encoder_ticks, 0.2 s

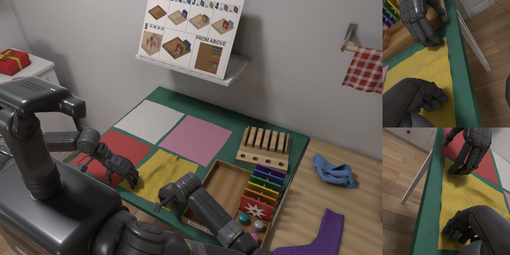R joints 43 46 -63 130 55 -69 2, 313 -82 22, -3 -8 -100, 35 93 -9, 60, tips 15 9 125, 21 85 125, 4 83 125, -13 86 122, -28 88 109. L joints 39 59 -57 131 64 -62 -9, 312 150 23, -3 9 -100, -34 94 9, 78, tips 15 1 125, 21 -95 125, 4 -90 125, -13 -94 121, -28 -96 107. Torso joints 262. Base. Camera -154 -475 956, 63 40 -67, 51 -86 -3
2539,2574,1336,3523,2678,1264,2074,60,15,9,125,21,85,125,4,83,125,-13,86,122,-28,88,109,2488,2724,1401,3538,2781,1341,1948,78,15,1,125,21,-95,125,4,-90,125,-13,-94,121,-28,-96,107,262,0,0,2048

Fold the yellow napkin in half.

2550,2546,1333,3527,2669,1240,2098,69,15,5,125,21,88,125,4,88,125,-13,89,122,-27,89,109,2497,2713,1403,3545,2778,1325,1963,79,15,0,125,21,-94,125,4,-94,125,-13,-94,121,-28,-96,107,262,0,0,2048
